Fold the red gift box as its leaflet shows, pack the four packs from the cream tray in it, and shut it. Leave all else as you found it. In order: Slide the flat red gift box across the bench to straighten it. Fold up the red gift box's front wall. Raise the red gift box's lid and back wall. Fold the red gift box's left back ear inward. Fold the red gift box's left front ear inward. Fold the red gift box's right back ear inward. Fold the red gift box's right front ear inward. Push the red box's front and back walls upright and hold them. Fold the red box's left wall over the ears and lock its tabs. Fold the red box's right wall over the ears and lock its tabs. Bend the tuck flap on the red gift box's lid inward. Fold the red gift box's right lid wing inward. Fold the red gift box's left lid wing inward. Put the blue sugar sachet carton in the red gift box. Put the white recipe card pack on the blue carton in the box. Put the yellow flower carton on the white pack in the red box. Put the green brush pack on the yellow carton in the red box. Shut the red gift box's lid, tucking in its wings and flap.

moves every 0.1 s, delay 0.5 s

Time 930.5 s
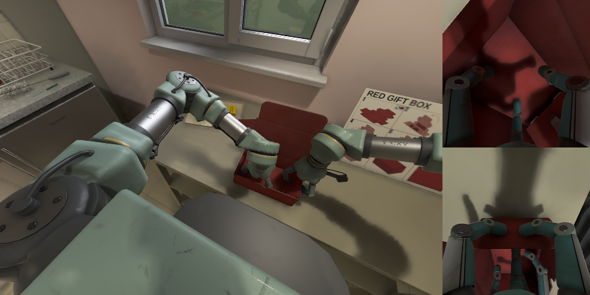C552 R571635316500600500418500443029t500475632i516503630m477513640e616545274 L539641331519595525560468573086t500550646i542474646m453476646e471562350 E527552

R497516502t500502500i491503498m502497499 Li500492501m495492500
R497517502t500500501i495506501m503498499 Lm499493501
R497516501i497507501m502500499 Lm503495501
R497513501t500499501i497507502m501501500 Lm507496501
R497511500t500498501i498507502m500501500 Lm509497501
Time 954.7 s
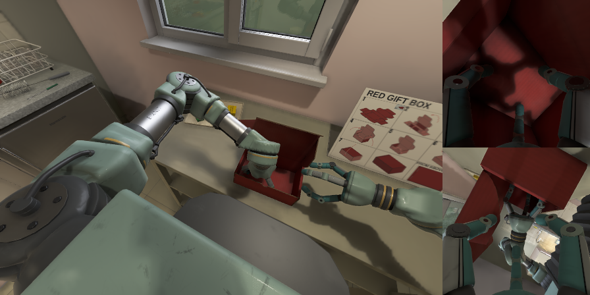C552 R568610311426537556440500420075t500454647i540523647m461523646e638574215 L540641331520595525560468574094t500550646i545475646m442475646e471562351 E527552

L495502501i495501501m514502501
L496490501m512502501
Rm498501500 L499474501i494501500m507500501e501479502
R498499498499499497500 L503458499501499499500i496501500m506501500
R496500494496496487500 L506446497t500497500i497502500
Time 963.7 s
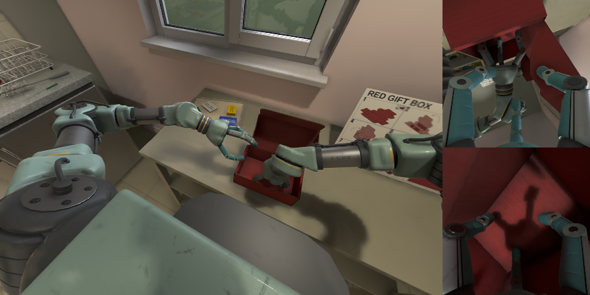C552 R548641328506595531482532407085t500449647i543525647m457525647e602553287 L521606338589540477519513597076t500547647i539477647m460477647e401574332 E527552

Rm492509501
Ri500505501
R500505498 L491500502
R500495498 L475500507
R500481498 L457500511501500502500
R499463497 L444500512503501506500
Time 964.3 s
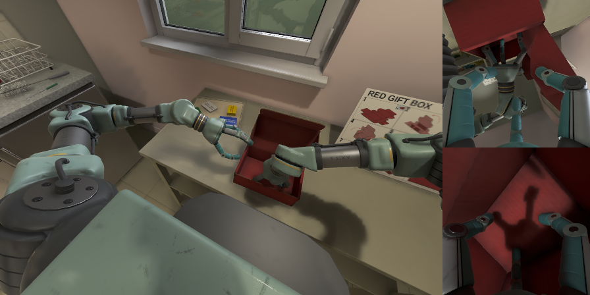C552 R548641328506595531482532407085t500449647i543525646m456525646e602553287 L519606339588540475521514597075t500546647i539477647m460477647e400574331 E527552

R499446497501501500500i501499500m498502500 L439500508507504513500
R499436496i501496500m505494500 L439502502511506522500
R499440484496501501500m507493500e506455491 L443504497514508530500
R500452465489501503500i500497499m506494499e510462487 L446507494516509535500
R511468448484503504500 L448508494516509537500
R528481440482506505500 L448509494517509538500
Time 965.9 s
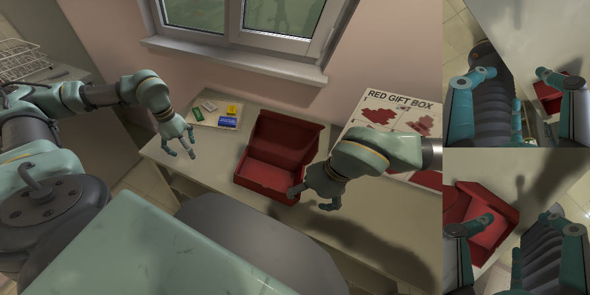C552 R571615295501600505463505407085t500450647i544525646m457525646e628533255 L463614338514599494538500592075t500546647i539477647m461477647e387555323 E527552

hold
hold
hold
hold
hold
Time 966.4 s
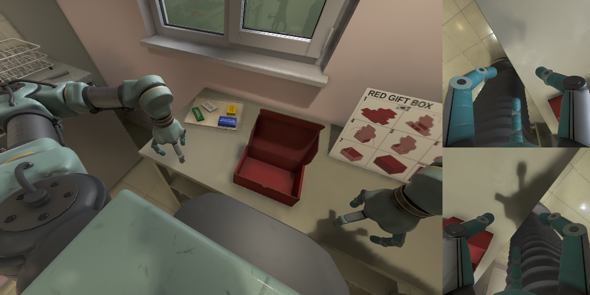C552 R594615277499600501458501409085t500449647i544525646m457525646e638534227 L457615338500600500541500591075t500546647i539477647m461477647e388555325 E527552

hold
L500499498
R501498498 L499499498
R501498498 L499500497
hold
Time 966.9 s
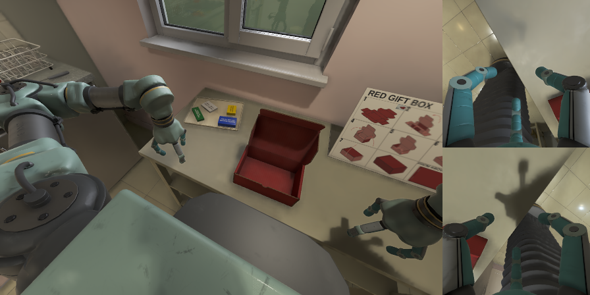C552 R599615273500600500458500409085t500449647i544525646m457525646e640534219 L457615338500600500542500591075t500546647i539477647m461477647e388555325 E527552

L499499498
R500499498
hold
hold
L500499499i501500500
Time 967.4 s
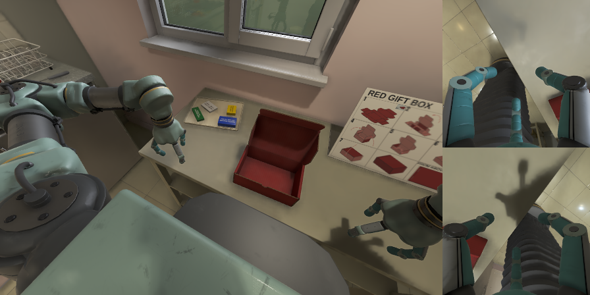C552 R599615273500600500458500409085t500449647i544525646m457525646e640534219 L457615338500600500542500591075t500546647i539477647m461477647e388555325 E527552

Lt500506502i506497502m495497502
Lt500516503i515492503m485492503
Lt500529501i525486501m475486501
Lt500527498i525486498m475486498
hold
Lt500508498i508495498m492495498
hold
Lt500503500
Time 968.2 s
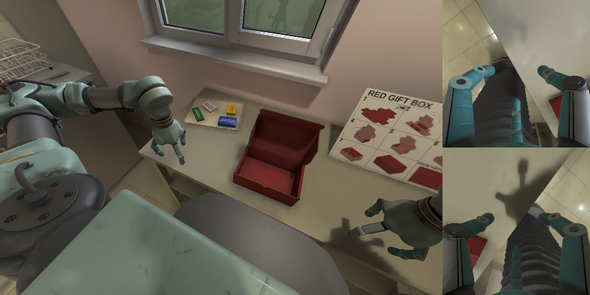C552 R599615272500600500458500409085t500449647i544525646m457525646e640534219 L457615338500600500541500591090t500553649i546473649m455474649e388555325 E527552

Lt500502500
Lt500500499 B499502497
Lt500499500 B497507488
B494514477
B491521466
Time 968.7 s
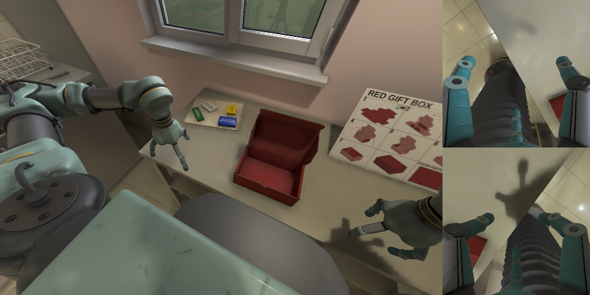C552 R599615272500600500458500409085t500449647i544525646m457525646e640534219 L457615338500600500542500591142t500581647i571459647m429459647e388555325 E527552

B488527456
B486533446
B485538437
B484543430
B482546424
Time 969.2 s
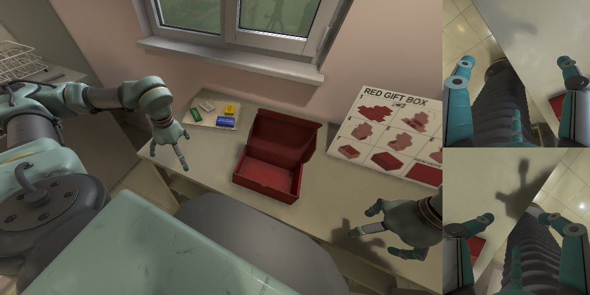C552 R599616272499600500458500409085t500449647i544525646m457525646e637534217 L457615338500600500542500591142t500582647i571459647m429459647e386555326 E527552

B481549420
B481550418
B481551416
B481551416
B481551418
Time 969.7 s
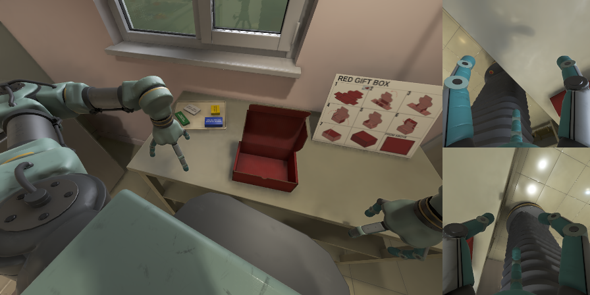C552 R599615273500600500458500409085t500449647i544525646m457525646e636534215 L457615338500600500541500591142t500582647i571459647m429459647e388555328 E527552

B482548422
B483545427
B484541433
B485536440
B487530449
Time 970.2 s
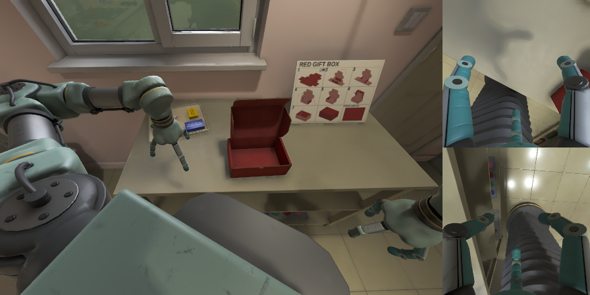C552 R599615273500600500458500409085t500449647i544525646m457525646e640535219 L457615338500600500542500591142t500582647i571459647m429459647e388555325 E527552

B490524459
B492518470
B495512481
B498505492
hold
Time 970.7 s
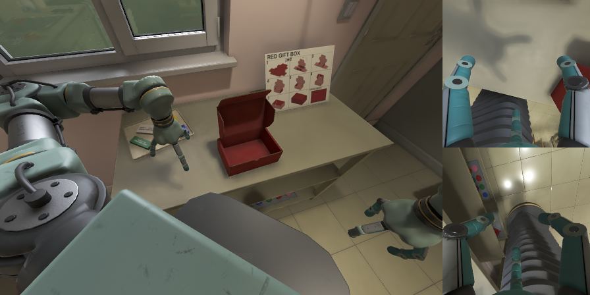C552 R599615273500600500458500409085t500449647i544525646m457525646e640534219 L457616338500600500542500591142t500582647i571459647m429459647e389555325 E527552

hold
hold
hold
hold
hold
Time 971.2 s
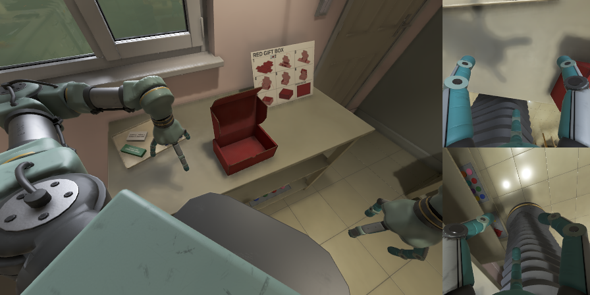C552 R600615272500600500458500409085t500449647i544525646m457525646e641535219 L458616338500600500542500591142t500582647i571459647m429459647e389555325 E527552

hold
hold
hold
Lt500504498i502499499m499499499
Li494504503m506504503
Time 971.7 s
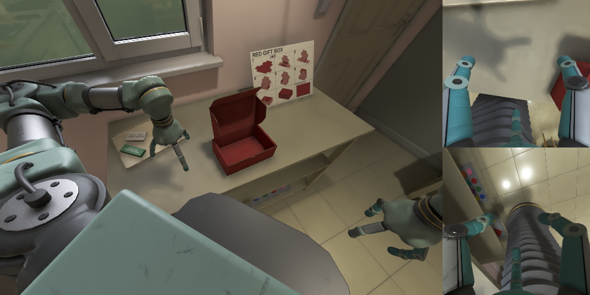C552 R599615272500600500458500409085t500449647i544525646m457525646e640534219 L457615338500600500541500591142t500582647i571459647m429459647e388555325 E527552

Lt500504498
Lt500503498i494504503m506504503
Li494504502m506504502
Li493503502m506503502
Lt500499500i493503502m507503502
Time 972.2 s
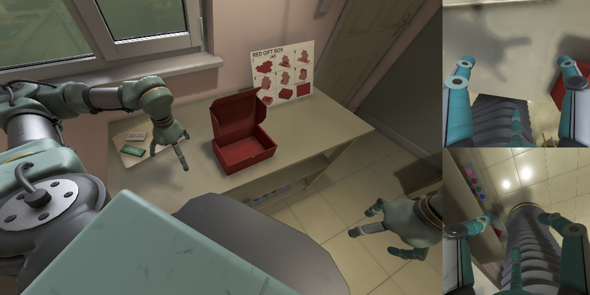C552 R599615272500600500458500409085t500449647i544525646m457525646e640534219 L457615338500600500541500591142t500584646i572459647m429459647e388555325 E527552

Li493503502m507503502
Lt500498501i494504502m506504502
Lt500498501i494504501m506504501
Lt500498501i494504501m506504501
Lt500498501i494504501m507504501
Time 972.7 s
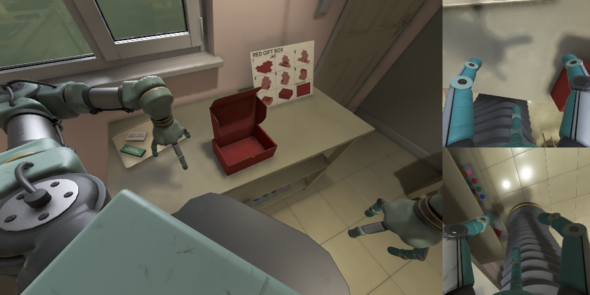C552 R599615272500600500458500409085t500449647i544525646m457525646e640534219 L457615338500600500542500591137t500588644i561465651m439465651e388555325 E527552

Lt500497501i494504501m507504501
Li493504501m507504501
Lt500497500m506503500
Lt500496500i496502500m504502500
Lt500496501m503502500
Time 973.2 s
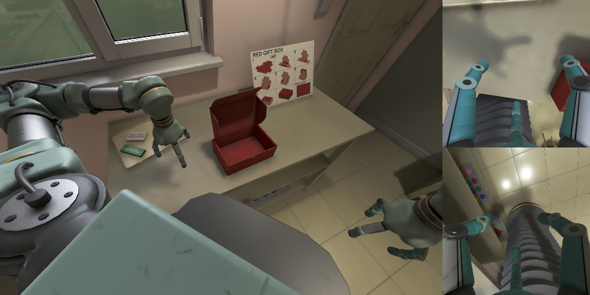C552 R599615272500600500458500409085t500449647i544525646m457525646e640534219 L457615338500600500542500591120t500585645i552470653m448470653e388555325 E527552

Lt500494501i498501500m503502500
L500499500t500494501i498501500
hold
Lt500497500m501501499
Lt500499500i498501500
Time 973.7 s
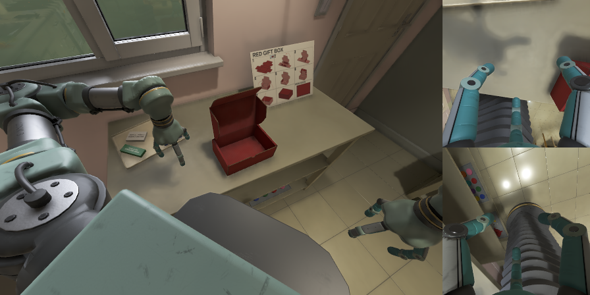C552 R599615272500600500458500409085t500449647i544525646m457525646e640534219 L457615338500600500542500591104t500579646i544474654m457475654e388555325 E527552

Lm502501500
Lt500501500m503501500
L495500508500492500500
L488502525500478500500i499500499m501501499
L481504543500464500500m501501499
L476505554500455500500i499501499
L474506559500451500500i498501499m502501499
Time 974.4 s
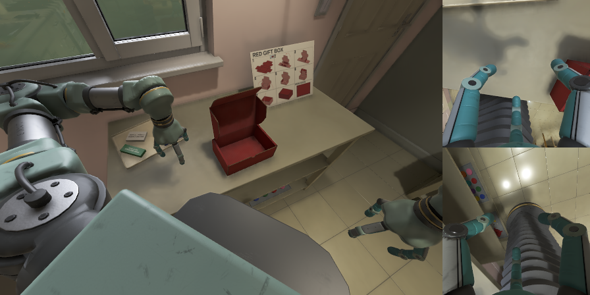C552 R599615272500600500458500409085t500449647i544525646m457525646e640534219 L457615338500600500541500591094t500572647i541476654m460477653e388555325 E527552

L473506560501449500500i498502499m502501499
L473507559501449500500i497502499m502501499
L473509559501449500500i497502499m502501499
L477516551501456500500i497502499m502501499
L482526539500467500500i497502499m502501499
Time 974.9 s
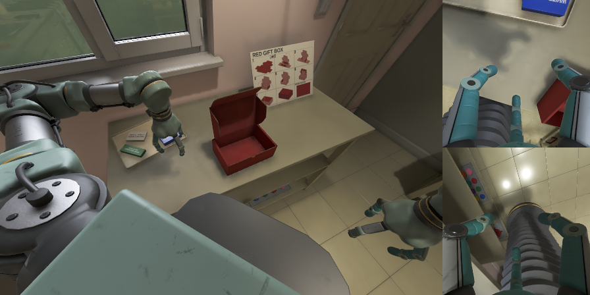C552 R599615272500600500458500409085t500449647i544525646m457525646e640534219 L452617350500600500508500600091t500573647i540477653m463479652e387556324 E527552

L489530524501479500500i497501499m502501499
L494527512i497501499m502501499
L497519504i497501499m502501499
Li498502499m502501499
Li498502499m502501499
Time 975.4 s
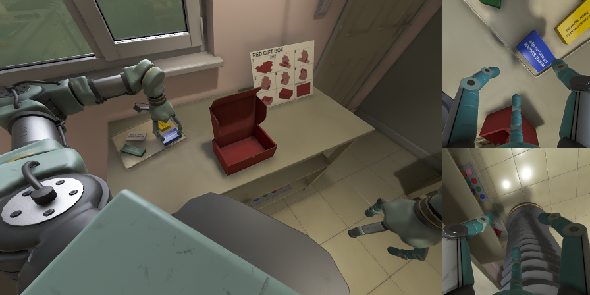C552 R599615272500600500458500409085t500449647i544525646m457525646e640534219 L442621372500600500446500584085t500573647i535480651m467481650e390558326 E527552

L500500499500500500500i498501499m502501499
Li498501499m502501499
Li498501499m502501499
Li498501499m502501499
Li498501499m502501499
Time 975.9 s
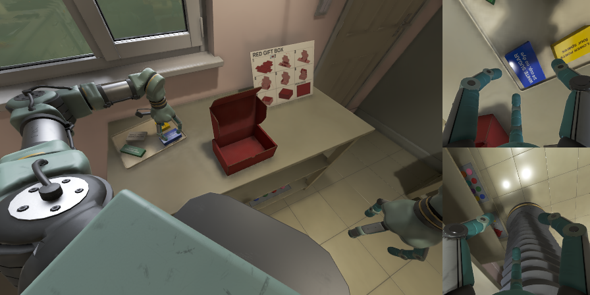C552 R599615272500600500458500409085t500449647i544525646m457525646e640534219 L440630377500600500436500576080t500573647i531482650m470483649e391561327 E527552

Li498501499
Li498501499
hold
hold
hold
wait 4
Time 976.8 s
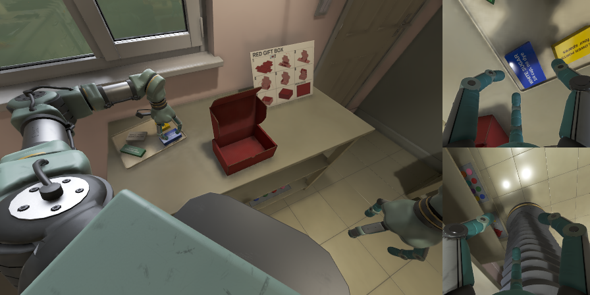C552 R599615272500600500458500409085t500449647i544525646m457525646e640534219 L440630377500600500436500576074t500573647i527485647m473484647e391561327 E527552

L501506499
L501513500
L501518500
L500519500500501500500
L500517500
L499515499
L500511499
L500506500
L500503503
L498500507
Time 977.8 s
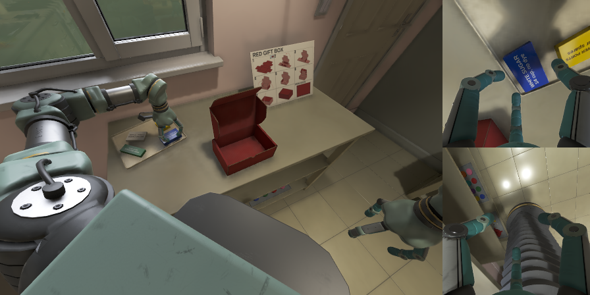C552 R599615272500600500458500409085t500449647i544525646m457525646e640534219 L440636377500600500436500577074t500573647i527485647m473484647e392564327 E527552

L498499510
L497499511
L498500507
L499502501
L500505498
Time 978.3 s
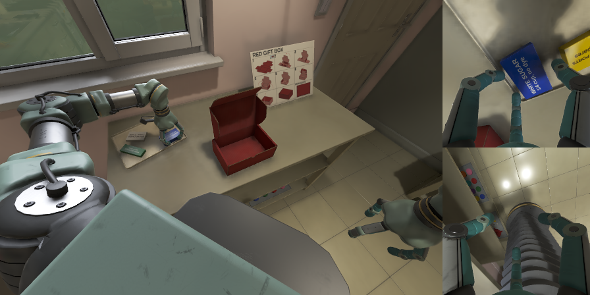C552 R599615272500600500458500409085t500449647i544525646m457525646e640534219 L440639378500600500436500577074t500573647i527485647m473484647e393565328 E527552

L501507496
L501506497
hold
hold
L500499499
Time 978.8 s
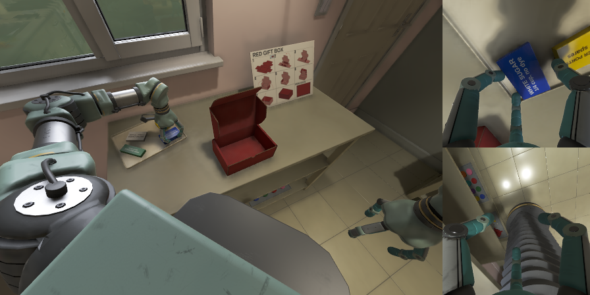C552 R599615272500600500458500409085t500449647i544525646m457525646e640534219 L440640381500600500436500577074t500573647i527484647m473484647e394566328 E527552

hold
hold
Lt500490502
hold
Lt500490502
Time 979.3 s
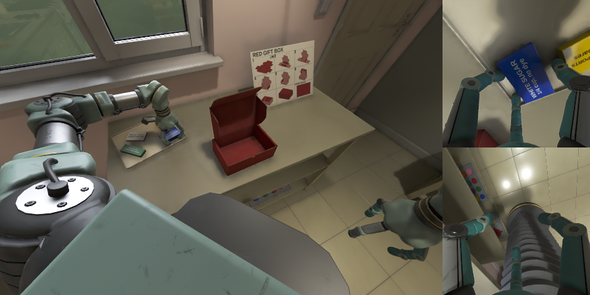C552 R599615272500600500458500409085t500449647i544525646m457525646e640534219 L440642380500600500436500577074t500573647i527484647m473484647e394567328 E527552

Lt500490501
Lt500490501
Lt500490501
Lt500489500
Lt500489500i499502499m501502499
Lt500489500i499503499m501504499
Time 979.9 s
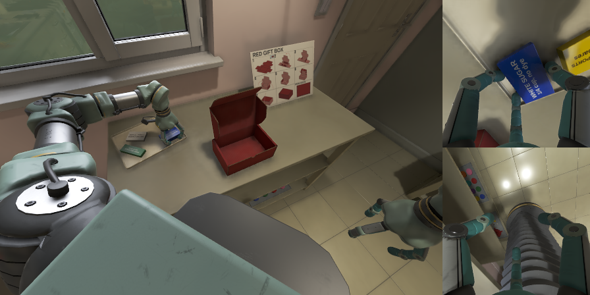C552 R599615272500600500458500409085t500449647i544525646m457525646e640534219 L440642380500600500436500577065t500560649i527484647m473484647e394567328 E527552

Lt500489500i500506499m501506499
Lt500489499i499506498m502507498
Lt500488499i498507498m503507498
Li497507498
hold
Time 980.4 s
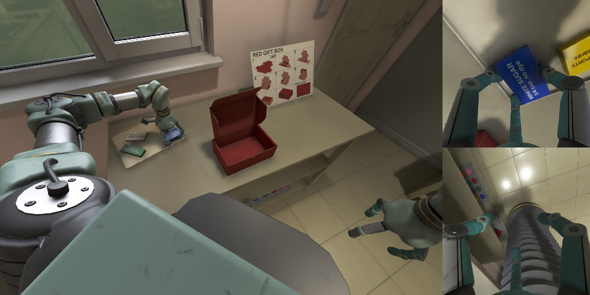C552 R599615272500600500458500409085t500449647i544525646m457525646e640534219 L440642380500600500436500577061t500552650i526482647m473482647e394567328 E527552

L500497499
L500488499
L500477498
L503466496
L507458492
L518453485
L528451475
L541457462500502501500e505486507
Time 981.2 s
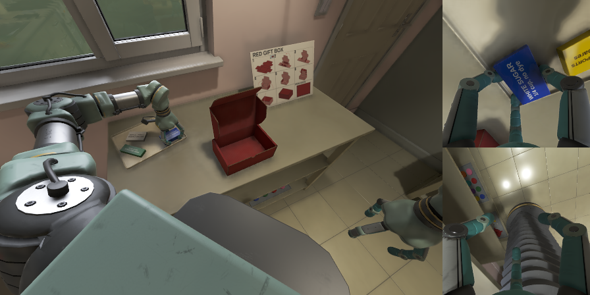C552 R599615272500600500458500409085t500449647i544525646m457525646e640534219 L440641380500600500436500577060t500551650i526483646m474483646e394566328 E527552

L549467451500504501500
L555480441500507501500
L558489435499508500500
L560495432499509500500
L560497430499509499500
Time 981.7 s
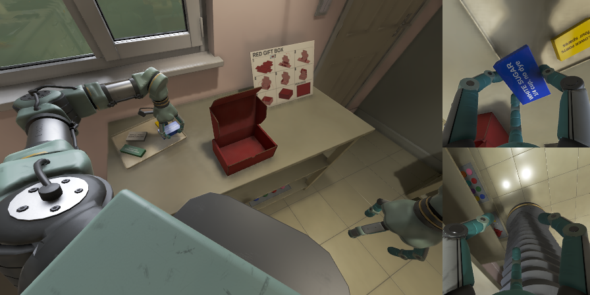C552 R599615272500600500458500409085t500449647i544525646m457525646e640534219 L445626376501600500436500577060t500551650i526483646m474483646e393560328 E527552

L560498430500510499500
L561499430500510499500
L564499435500509500500
L568499444499508500500
L573498467499506500500
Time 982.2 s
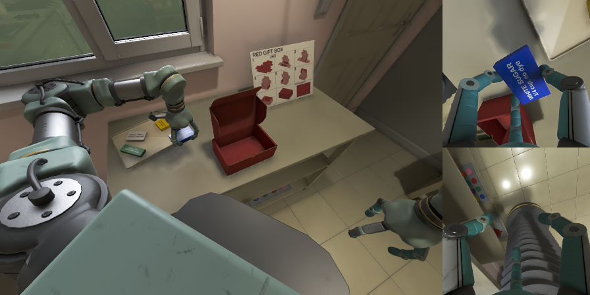C552 R599615272500600500458500409085t500449647i544525646m457525646e640534219 L466619354499600500443500582060t500551650i526483646m474483646e401561335 E527552

L577498491500505500500
L578498514
L576499528
L567500539
L555502545500500499500
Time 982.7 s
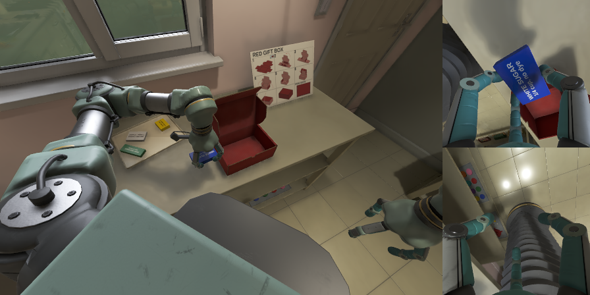C552 R599615272500600500458500409085t500449647i544525646m457525646e640534219 L490619330500600500454500589060t500551650i526483646m474483646e426568346 E527552

L536504550
L519507551
L506517542
L500528530
L498539517
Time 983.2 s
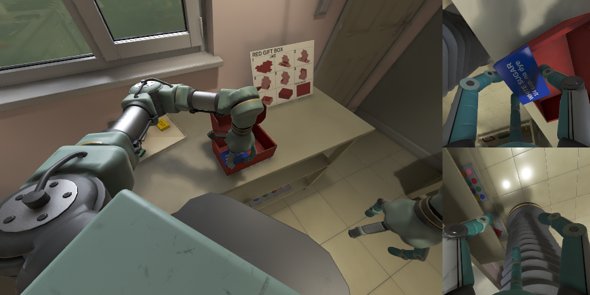C552 R599615272500600500458500409085t500449647i544525646m457525646e639534218 L518619337499600500456500590060t500551650i526483646m474483646e452567350 E527552

L498544508
L499543503
L499537500
L499528499
L499519499
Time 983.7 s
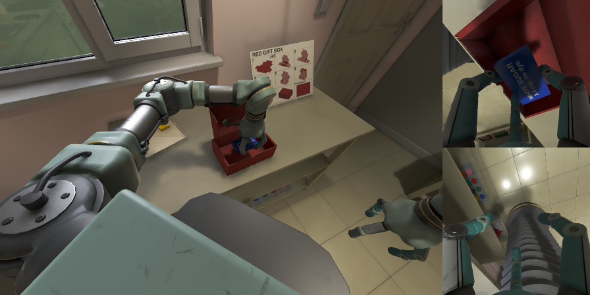C552 R599615272500600500458500409085t500449647i544525646m457525646e639534218 L526625353500600499456500590060t500551650i526483646m474483646e455569350 E527552

L499511499
L499505500
hold
hold
hold
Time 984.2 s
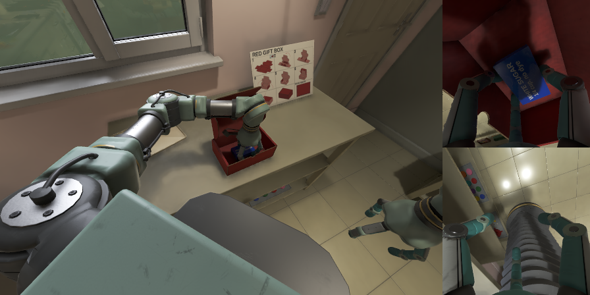C552 R599615272500600500458500409085t500449647i544525646m457525646e639534218 L525640354500600500456500590060t500551650i526483646m474483646e455578348 E527552

hold
hold
hold
L498499499
hold
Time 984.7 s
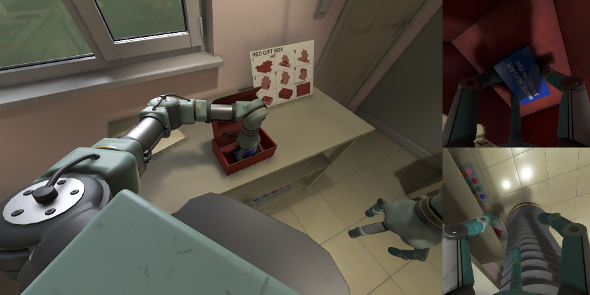C552 R599615272500600500458500409085t500449647i544525646m457525646e639534218 L526642354500600500456500590060t500551650i526483646m474483646e455579347 E527552

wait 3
Lt500508499
Lt500509499
Lt500509499
L499498500t500509499i499502500
Lt500509499i499501500
Lt500509498
Lt500508498
hold
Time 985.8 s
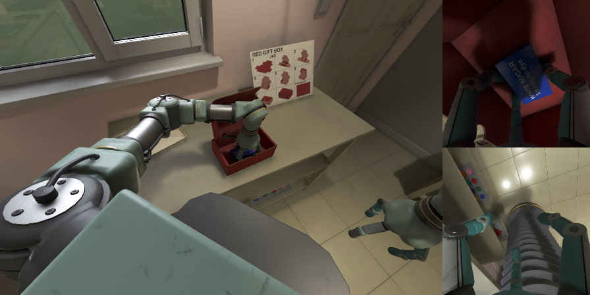C552 R599615272500600500458500409085t500449647i544525646m457525646e639534218 L525642354500600500456500590061t500560649i525488645m475487645e455579347 E527552

Lt500503500
Lt500502500
Lt500502500
Lt500501500
hold
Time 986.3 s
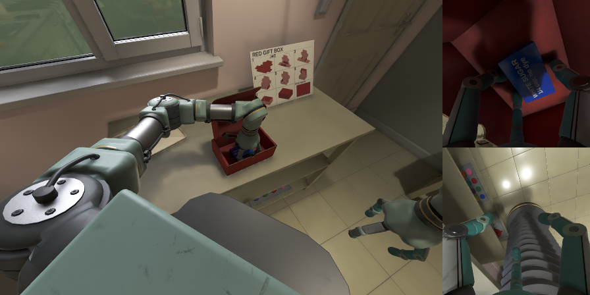C552 R599615272500600500458500409085t500449647i544525646m457525646e639534218 L525642354500600500456500590068t500573646i524489645m476489645e455579347 E527552

hold
L499495498
L500491497
L500480497
L499470498
L499458500
L498450499
L498451486
L496458470
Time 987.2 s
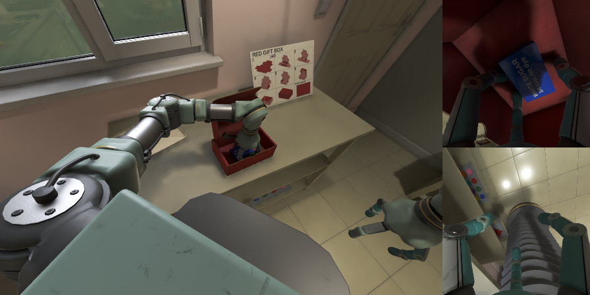C552 R599615272500600500458500409085t500449647i544525646m457525646e639534218 L525641354500600500456500590070t500576646i524489645m476489645e455578348 E527552

L488469453
L475479444
L456488444
L438494449
L424497457
